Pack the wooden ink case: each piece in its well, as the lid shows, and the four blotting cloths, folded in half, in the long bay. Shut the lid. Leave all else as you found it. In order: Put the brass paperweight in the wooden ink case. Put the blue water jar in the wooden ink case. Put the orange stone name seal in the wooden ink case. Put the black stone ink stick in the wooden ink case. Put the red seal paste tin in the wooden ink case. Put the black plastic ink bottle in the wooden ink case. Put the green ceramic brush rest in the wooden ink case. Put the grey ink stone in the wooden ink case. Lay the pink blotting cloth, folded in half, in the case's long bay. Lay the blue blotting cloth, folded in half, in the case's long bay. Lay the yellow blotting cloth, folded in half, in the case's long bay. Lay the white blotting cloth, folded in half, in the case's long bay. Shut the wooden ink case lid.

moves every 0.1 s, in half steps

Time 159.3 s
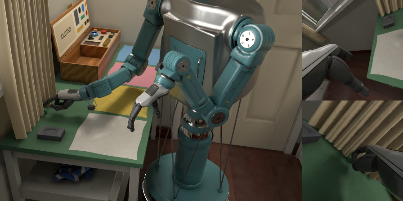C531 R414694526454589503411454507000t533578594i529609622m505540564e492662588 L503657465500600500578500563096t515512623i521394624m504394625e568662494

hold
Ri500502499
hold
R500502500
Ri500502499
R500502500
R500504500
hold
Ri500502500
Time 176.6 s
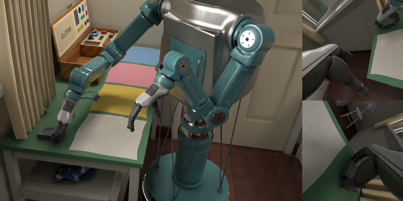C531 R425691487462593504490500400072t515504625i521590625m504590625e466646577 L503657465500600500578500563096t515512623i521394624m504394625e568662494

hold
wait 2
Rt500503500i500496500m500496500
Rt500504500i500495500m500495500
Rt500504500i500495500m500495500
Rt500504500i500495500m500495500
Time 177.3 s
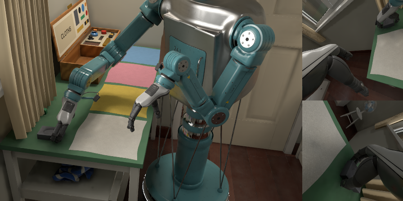C531 R425692487463593504490500400063t515507625i521585625m504586625e466646577 L503657465500600500578500563096t515512623i521394624m504394625e568662494

Rt500504500i500495500m500495500
Rt500504500i500495500m500495500
Rt500504500i500495500m500495500
Rt500504500i500495500m500495500
Rt500504500i500499500m499500500
Rt500507499i500495499m500498499
Rt501520497i499488498m500494498
Rt502530494i499480497m500489498
Rt502531494i499480497m500489498
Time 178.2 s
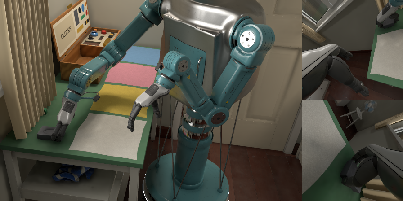C531 R425692487463593504490500400050t515513624i521578625m504579625e466646577 L503657465500600500578500563096t515512623i521394624m504394625e568662494

Rt502532493i499478496m500487498
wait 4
R499496506
R500492512
R501492520
R499492530
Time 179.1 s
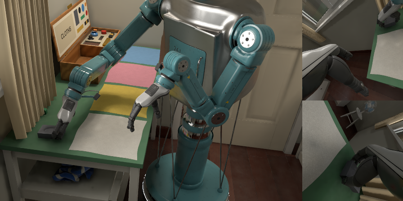C531 R425691489463593504490500400050t515513625i520578625m504578626e466646580 L503657465500600500578500563096t515512623i521394624m504394625e568662494

R498496538
R497498546500502500500
R497498548
R497498548500502500500
R497498548
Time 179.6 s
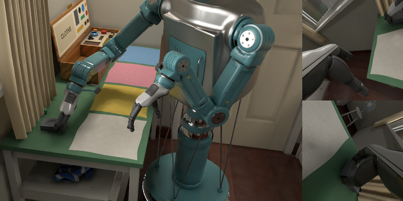C531 R424690501463593504489500401050t515513625i520578625m504578626e465647591 L503657465500600500578500563096t515512623i521394624m504394625e568662494

R497500546500502500500
R498500540
R497498534
R498500524
R500500514
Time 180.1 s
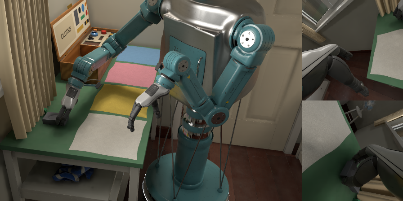C531 R423690510463593504489500401050t515513625i520578625m504578626e466646600 L503657465500600500578500563096t515512623i521394624m504394625e568662494

R501500506
R500498502
hold
hold
R498498502
R494498501500502502500
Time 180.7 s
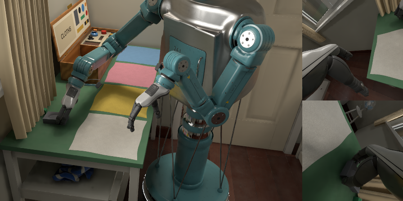C531 R423691511463593504489500401050t515513625i520578625m504578626e466646601 L503657465500600500578500563096t515512623i521394624m504394625e568662494

R490498502
R490500500
R488500502
R490500500
R488498502
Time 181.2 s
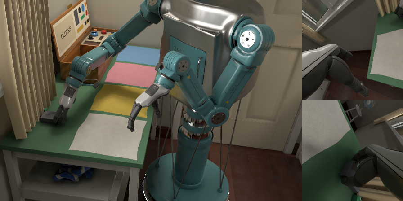C531 R420691512462593505488500401050t515513625i520578625m504578626e465645601 L503657465500600500578500563096t515512623i521394624m504394625e568662494

R488498500
R488498502t501533492i500479495
R490498500
R490498502
R490500502
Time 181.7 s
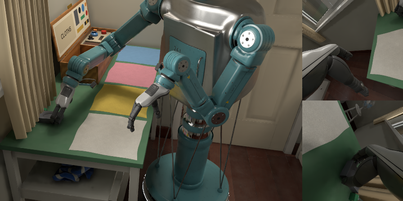C531 R417691512462593504488500401050t515513625i521578625m504578626e464644600 L503657465500600500578500563096t515512623i521394624m504394625e568662494

R490500502
R490498500
R490498500
R488498500
R488500502
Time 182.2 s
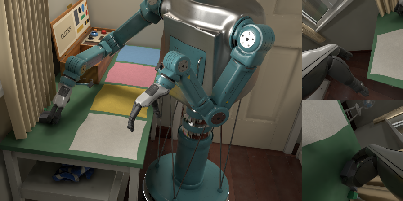C531 R415691512462593504488500401050t515513625i521578625m504578626e463643600 L503657465500600500578500563096t515512623i521394624m504394625e568662494

R488500502
R490498502502500500500
R490498502
R490500500
R490500500
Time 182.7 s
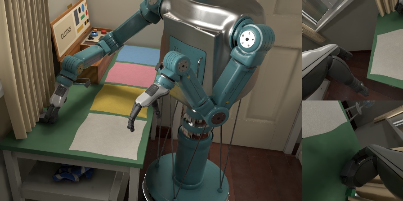C531 R412691513462593505488501401050t515513625i521578625m504578626e462642599 L503657465500600500578500563096t515512623i521394624m504394625e568662494

R488498500
R500498500
hold
hold
hold
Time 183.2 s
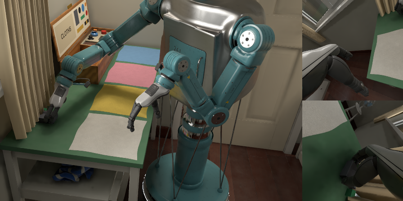C531 R412691513462592505488501401050t515513625i521578625m504578626e462643599 L503657465500600500578500563096t515512623i521394624m504394625e568662494

hold
hold
hold
hold
R498498502
hold
R496498501
hold
R494498501t500533492m501488496
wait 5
R496498501
R500500500
R504500501
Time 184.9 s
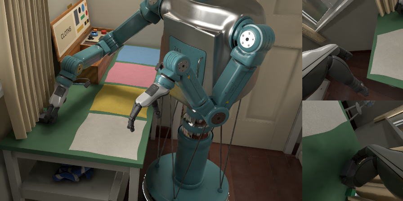C531 R411691513462592505488501401050t515513625i521578625m505578625e462642599 L503657465500600500578500563096t515512623i521394624m504394625e568662494

R506502499
R508502499
hold
R504500499
hold
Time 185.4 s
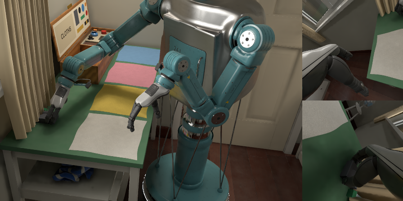C531 R412692513462592505488501401050t514513624i521577625m505578625e462643599 L503657465500600500578500563096t515512623i521394624m504394625e568662494

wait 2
R500498500
R498498500
R494498501
R494498501
R494498501
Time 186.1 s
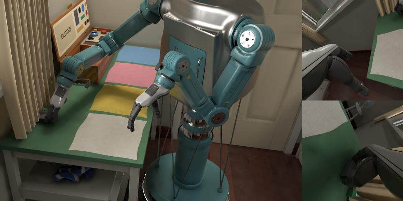C531 R412692513462593505488501401050t514513624i521577625m505578625e462643599 L503657465500600500578500563096t515512623i521394624m504394625e568662494

R494500501t503533492i499480496
R492500501500500500500
R492498501
R490498502
R490498502
